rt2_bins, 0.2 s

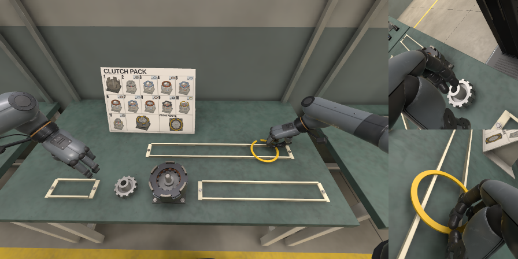R 556 -398 15, 0 1 -100, 26 97 1, 0, tips 16 35 107, 24 51 109, 6 44 68, -13 41 59. L 423 330 148, 1 0 -100, 42 91 1, 51, tips 17 -13 123, 27 -81 125, 6 -81 124, -13 -40 67. Base. Camera 129 -6 632, 67 -5 -74, -7 -100 0

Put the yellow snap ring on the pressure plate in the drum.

0 128 133 146 128 128 128 254 128 127 128 129 129 128 128 128 127 128 129 128 128 128 128 128 128 128 119 128 128 128 128 128 128 128 128 128 128 128 128 128 128 128
